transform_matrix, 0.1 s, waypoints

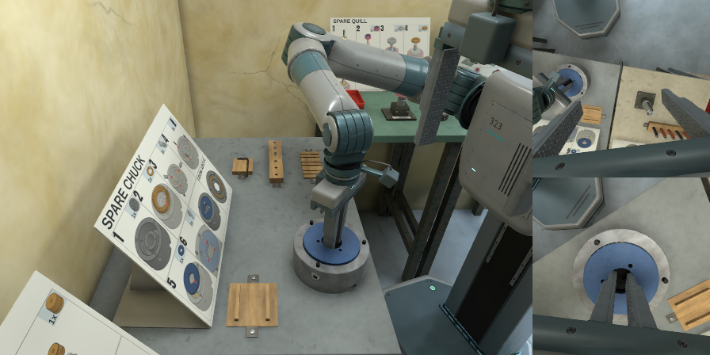R 541 -5 78, 0 0 -100, 84 54 0, 16. L 527 221 414, 0 0 -100, 0 100 0, 128. Base. Camera 846 473 648, -25 -76 -59, -95 32 0
right matrix: -0.542 0.840 -0.001 0.541 0.840 0.542 0.002 -0.005 0.002 0.000 -1.000 0.078; gripper: 0.016
left matrix: -1.000 -0.001 -0.002 0.527 -0.001 1.000 0.000 0.221 0.002 0.000 -1.000 0.414; gripper: 0.128
base: 0.000 0.000 0.000

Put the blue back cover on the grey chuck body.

right matrix: -0.544 0.839 0.001 0.541 0.839 0.544 0.000 -0.005 0.000 0.001 -1.000 0.077; gripper: 0.028
left matrix: -1.000 -0.001 -0.001 0.527 -0.001 1.000 0.001 0.221 0.001 0.001 -1.000 0.414
